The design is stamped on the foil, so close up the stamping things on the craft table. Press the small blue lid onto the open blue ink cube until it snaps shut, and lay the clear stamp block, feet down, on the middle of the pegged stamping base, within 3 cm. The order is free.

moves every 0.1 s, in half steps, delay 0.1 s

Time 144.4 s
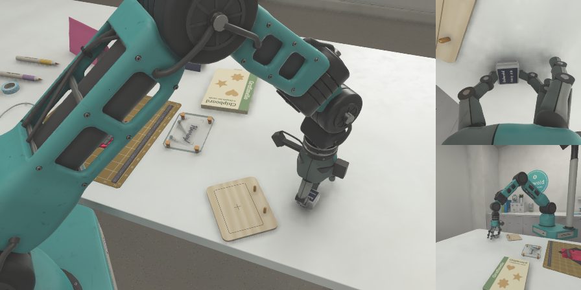C545 R544653369500600500558500581028t500477620i519566621m500520622r481566621

hold
hold
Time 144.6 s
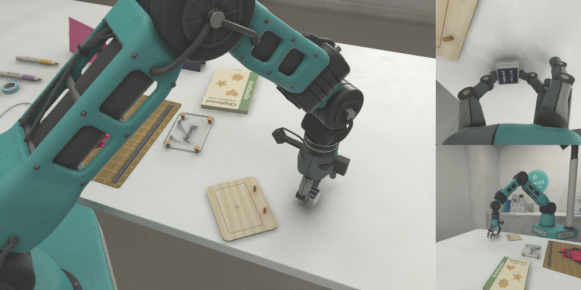C545 R544652369500600500558500581028t500477620i519566621m500520622r481566621

hold
R500508500
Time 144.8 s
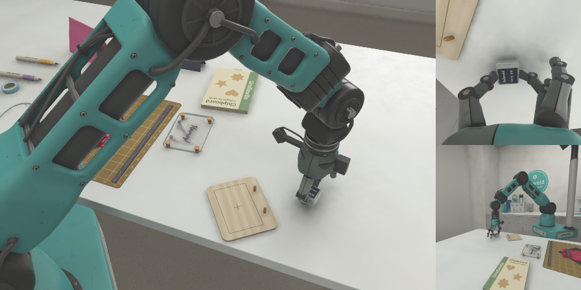C545 R544651369500600500558500581028t500477620i519566621m500520622r481566621

R500514500
R498514500
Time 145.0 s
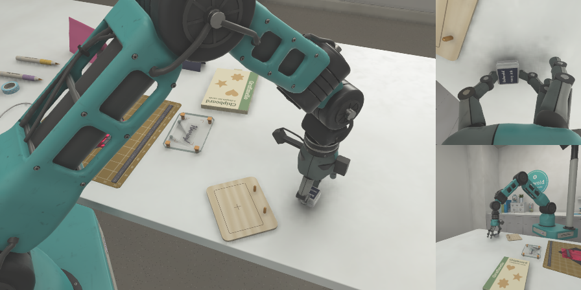C545 R544652369500600500558500581028t500477620i519566621m500520622r481566621

R500508500
R500504500
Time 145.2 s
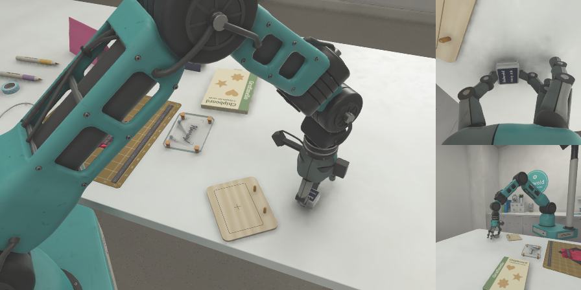C545 R544654369500600500558500581028t500477620i519566621m500520622r481566621

hold
hold
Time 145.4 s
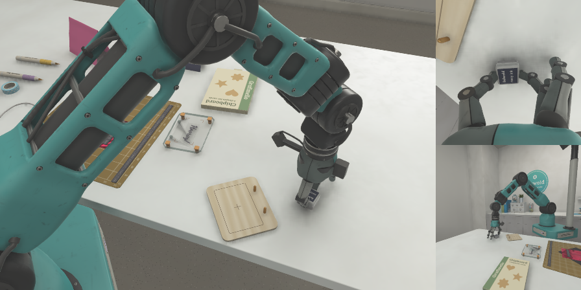C545 R544654369500600500558500581028t500477620i519566621m500520622r481566621

R500502500t500526489i500499501m500463480r500499501
Rt500512497i500499500m500481494r500499500
Rt500499500i500500499m500499500r500500499
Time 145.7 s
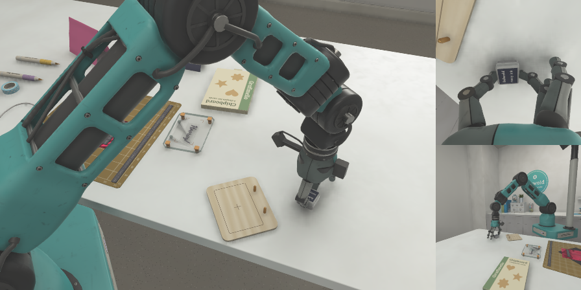C545 R544654369500600500558500581028t500477620i519566621m500520622r481566621

Ri500501500m500501500r500501500
Ri500501500r500501500
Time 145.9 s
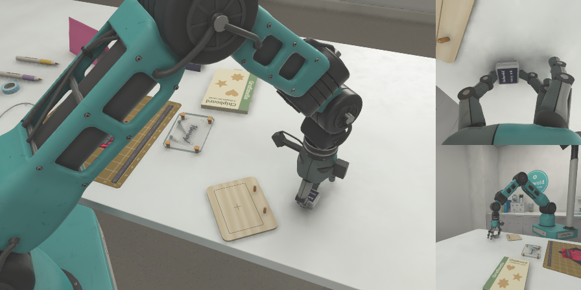C545 R544654369500600500558500581031t500475621i519565621m500521622r481565621

Rt500500499
R500502500t500499500m500501500
Rt500494500i500503498m500506500r500503498
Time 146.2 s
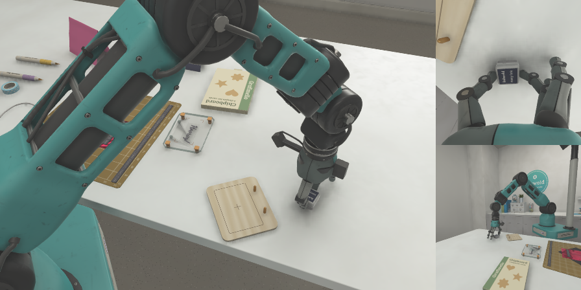C545 R544654369500600500558500581034t500474621i519566621m500523622r481566621

R500496500t500489501i500511494m500512501r500511494
R500488500t500487501i500512493m500514501r500512493
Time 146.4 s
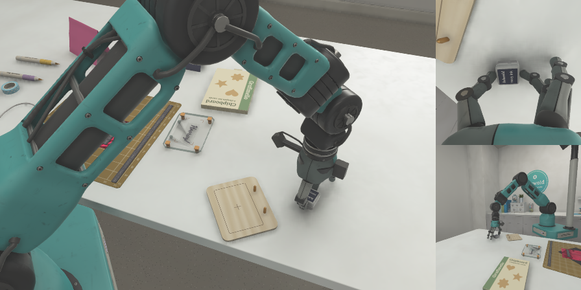C545 R544654369500600500558500581039t500472621i519568621m500526622r481568621

R498466502t500487501i500511493m500513501r500511493
R493446507500504500500t500487500i500510493m500512500r500510493
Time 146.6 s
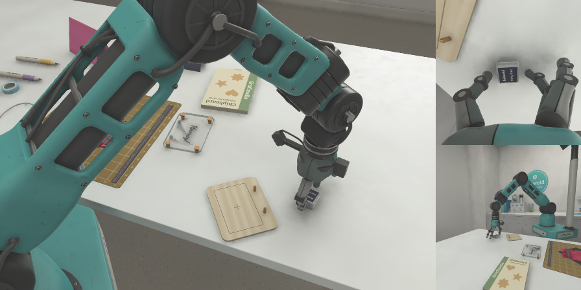C545 R544651369500600500558500581058t500463622i519577615m500536623r481577615

R471442525500516500500t500487500i500508494m500511500r500508494
R447456542500530502500t500487500m500511500
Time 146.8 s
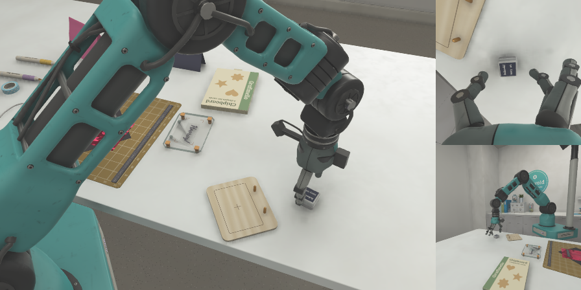C545 R543646370500600500560500580069t500458622i519583612m500541623r481583612

R429472557500540500500t500486500i500502498m500512500r500502498
R425488560500542500500t500488500i500502498m500512500r500502498
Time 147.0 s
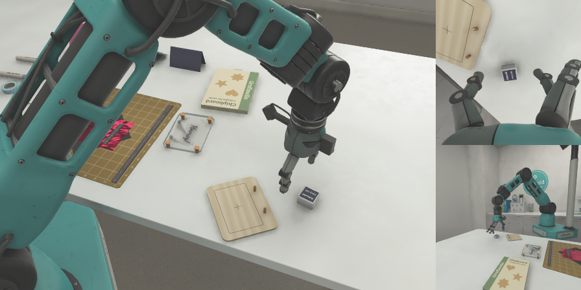C545 R537642375500600500570500572083t500451622i519584610m500548624r481584610

R422494564500544500500t500490500i500503497m500512499r500503497
R419496565500544502500t500491500m500509500
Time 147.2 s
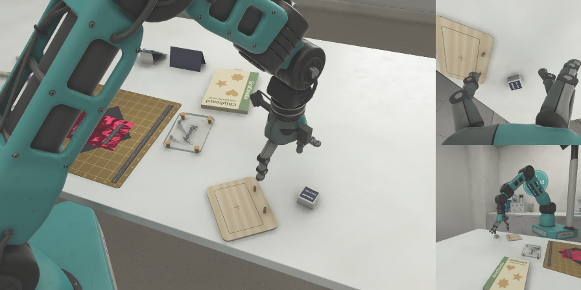C545 R526641383500600500582500557101t500442622i519584610m500558623r481584611

R420498563500544500500
R420502563502544500500m500501500r500502498
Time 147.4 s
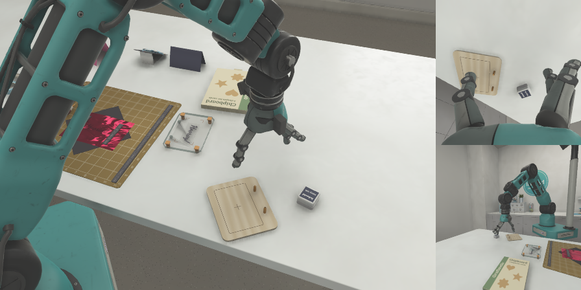C545 R520641388500600499589500546106t500438622i519584610m500563623r481584610

R420502563502546500500
R420504563500546502500
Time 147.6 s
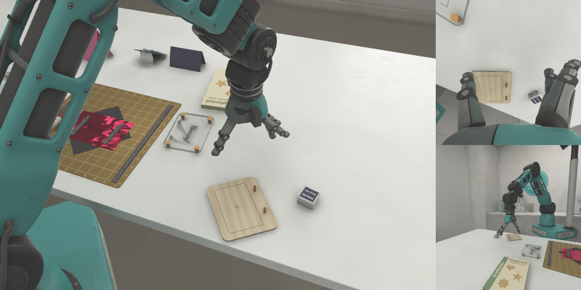C545 R512641395500600500595500531106t500436622i519584610m500563623r481584611

R422506562500544502500
R422506562500544500500
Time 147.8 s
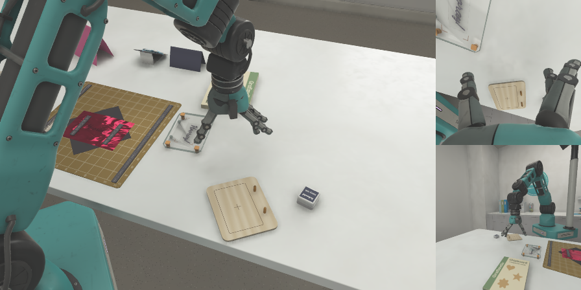C545 R501642403500600500599500512106t500435622i519584610m500562623r481584611

R420506563500546500500
R424508562500544500500
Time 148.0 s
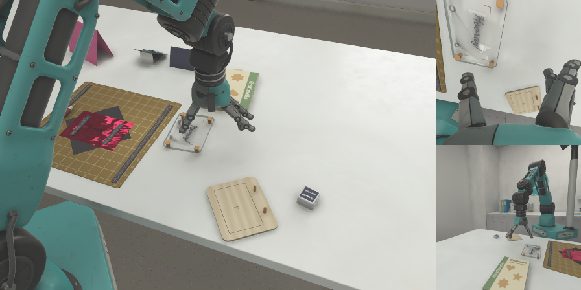C545 R493642410500600499600500495106t500435622i519584610m500562623r481584611

R434508552502536500500
R449506541502528500500
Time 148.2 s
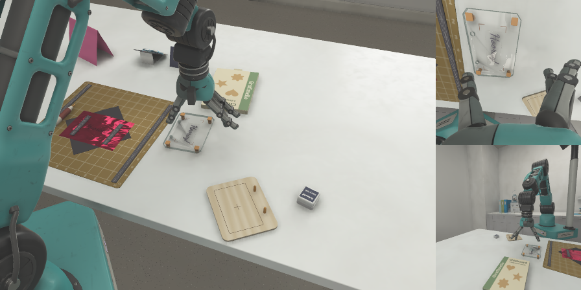C545 R485643416500600500598500481106t500435622i519584610m500562623r481584611

R473502521500516500500
hold
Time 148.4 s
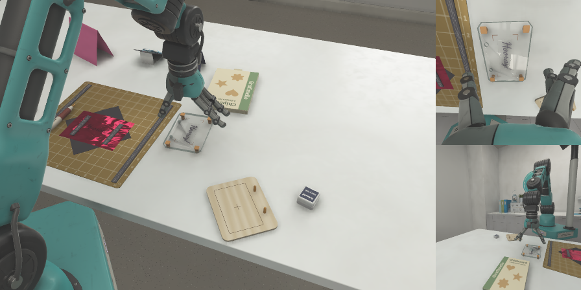C545 R482643418500600500597500475106t500435622i519584610m500562623r481584611

hold
hold
R501522504
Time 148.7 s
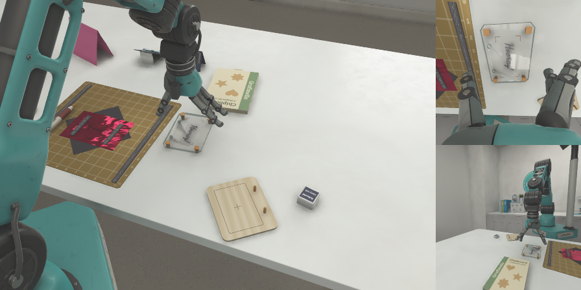C545 R482643418500600500597500474106t500436622i519584610m500562623r481584611

R502544509500502500500
R500552508
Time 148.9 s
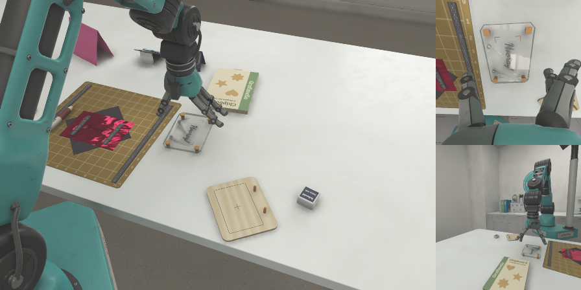C545 R482646419500600500597500474106t500436622i519584610m500562623r481584611

R502544502
R500532500
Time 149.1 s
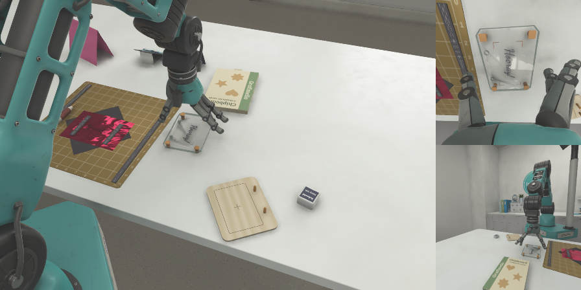C545 R482650420500600499596500474106t500436622i519584610m500562623r481584611

R500522500
Rr500503497
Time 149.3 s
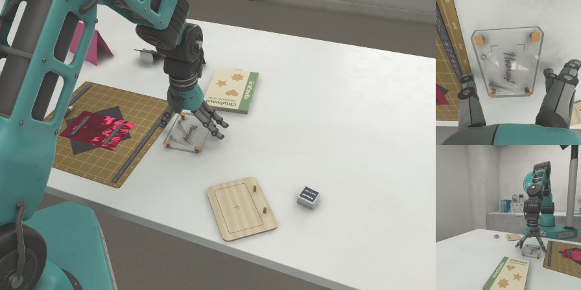C545 R482655420500600500596500474106t500436622i519584610m500562623r481584611

hold
hold
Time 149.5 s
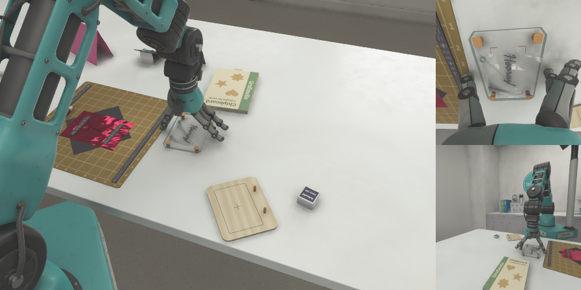C545 R482655420500600500596500474106t500436622i519585610m500562623r481584611

Rt500504500i500502498m500496500
Rt500507500m500493500
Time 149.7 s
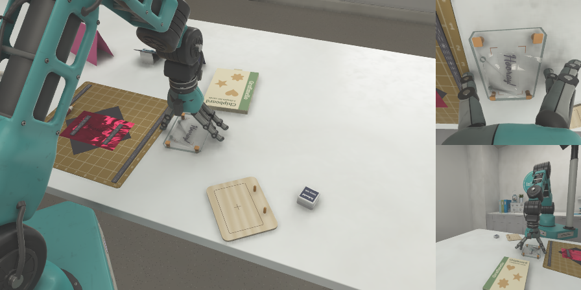C545 R482655420500600500596500474106t500436622i519585610m500562623r481584611

Rt500510499m500491500
Rt500510499i500502498m500490500
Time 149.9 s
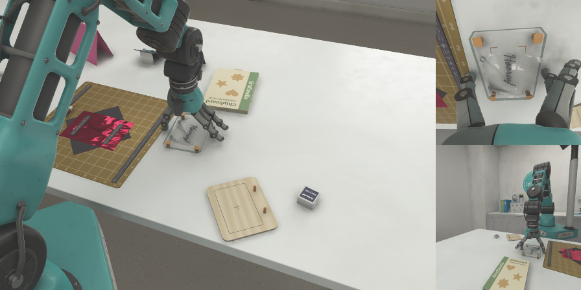C545 R482655420500600500596500474101t500441623i519584610m500557623r481584611

Rt500508499m500496500
Rt500501500m500496500
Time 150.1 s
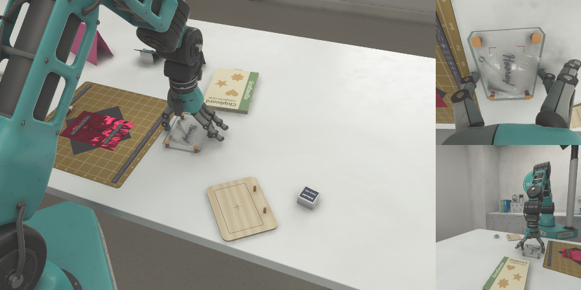C545 R482655420500600500596500474090t500447622i519584610m500551623r481584611

Rt500502502i500502498m500489502r500502498
Rt500515503i500499500m500468500r500500499
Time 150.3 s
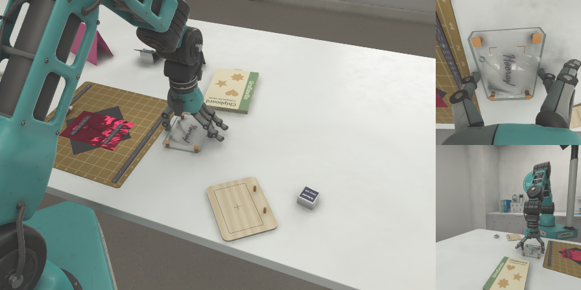C545 R482655420500600500596500474090t500447622i519584611m500551623r481584611

Rt500531501i500497502m500452493r500498502
Rt500536500i500496503m500450490r500496503
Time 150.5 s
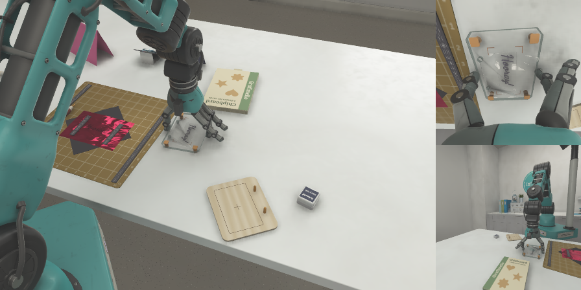C545 R482655420500600500596500474086t500446623i519582612m500547624r481582612

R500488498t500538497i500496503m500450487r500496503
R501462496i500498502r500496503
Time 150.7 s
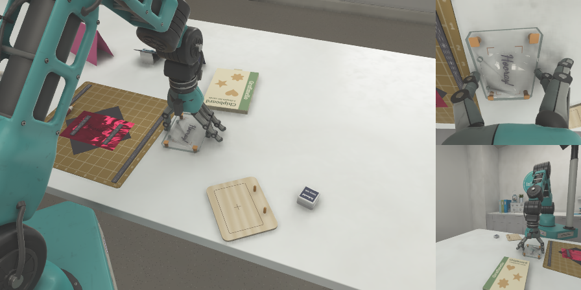C545 R482654420500600500596500474085t500447623i519576616m500547624r481579615

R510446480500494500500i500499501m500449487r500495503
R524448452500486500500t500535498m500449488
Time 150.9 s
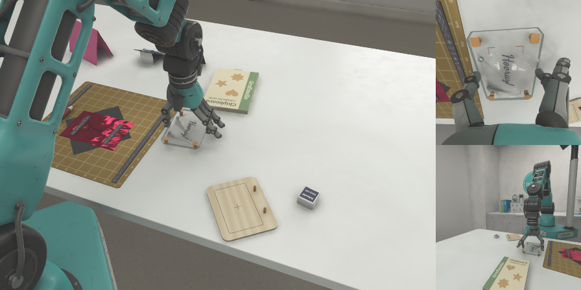C545 R483649418500600500597500475085t500448623i519575617m500548624r481577616

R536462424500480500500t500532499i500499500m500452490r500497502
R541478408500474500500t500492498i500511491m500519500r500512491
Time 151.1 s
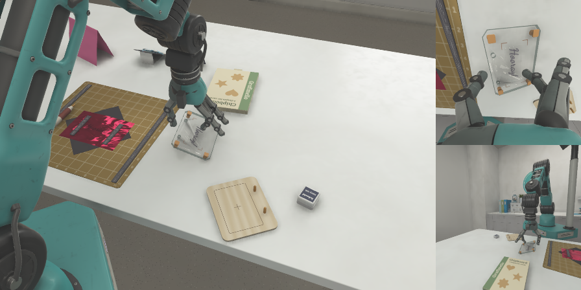C545 R486644411500600500598500482021t500472623i519575617m500507617r481574618

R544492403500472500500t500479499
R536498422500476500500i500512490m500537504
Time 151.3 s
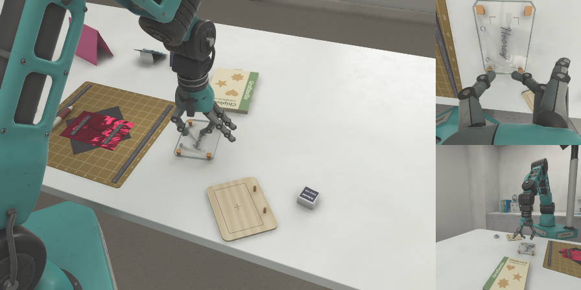C545 R490643403500600500599500490041t500466623i519578615m500522623r481580614

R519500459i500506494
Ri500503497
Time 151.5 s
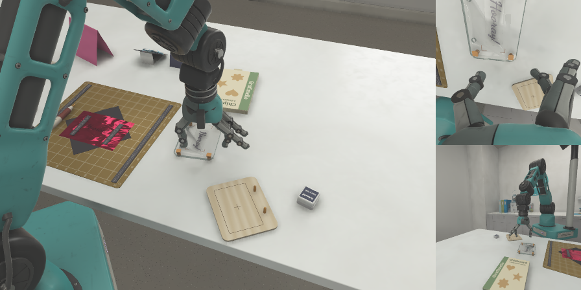C545 R493643395500600500600500498078t500453622i519584610m500546624r481586609

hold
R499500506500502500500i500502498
